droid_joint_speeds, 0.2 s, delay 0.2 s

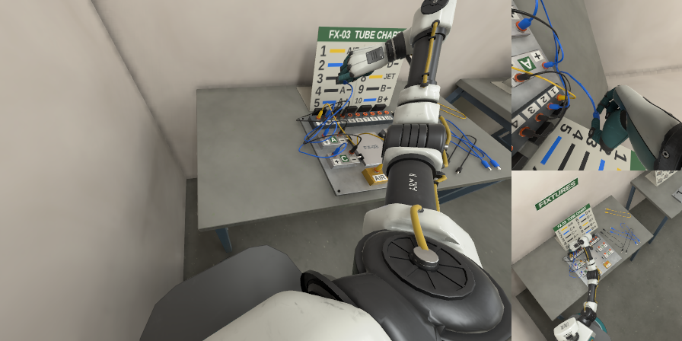R joints 66 62 60 86 -106 -103, 522 -593 177, 55 -9 -83, 14 99 -1, 2, tips 18 34 106, 18 58 108, 7 45 62, -10 43 56, -22 42 51. Torso joints 208. Base. Head -27 48. Camera 142 -41 486, 46 -30 -84, -45 -89 7

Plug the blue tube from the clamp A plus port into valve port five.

[-0.32, 0.25, 0.02, 0.30, 0.51, 0.88, 1.00, 0.000, 0.000, 0.000, 0.000, 0.000, 0.000, 0.000, 0.000, 0.000, 0.000, 0.000, 0.000, 0.000, 0.000, 0.000, 0.000, 0.000, 0.000, 0.00, 0.00, 0.00]
